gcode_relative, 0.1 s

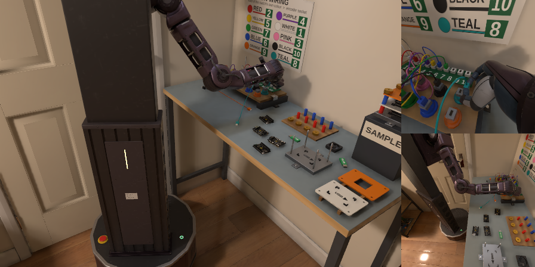R 249 -601 891, 55 31 -78, 47 -88 -2, 4, tips 15 27 90, 15 49 92, 5 38 52, -8 37 46, -19 36 43. Base. Camera -1058 -228 1446, 85 -4 -53, -4 -100 1

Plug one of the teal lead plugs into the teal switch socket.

G91 G1 X0.5 Y0.5 Z-0.8 A-0.2 B0.4 C0.0 S0.0
